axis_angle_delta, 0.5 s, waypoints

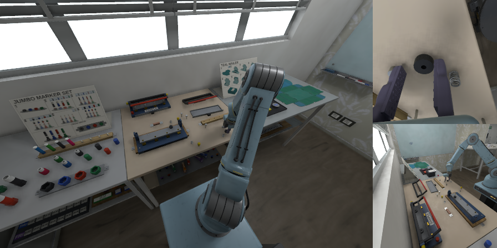R 412 -329 26, 0 0 -100, -96 26 0, 38. Head -23 46. Camera 14 152 669, 64 -28 -72, -40 -92 0

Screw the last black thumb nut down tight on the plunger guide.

position: 0.1 0.0 -0.8; rotation: -0.67 -0.72 -0.20 0.1; gripper: 1.2
head: 0.1 0.0
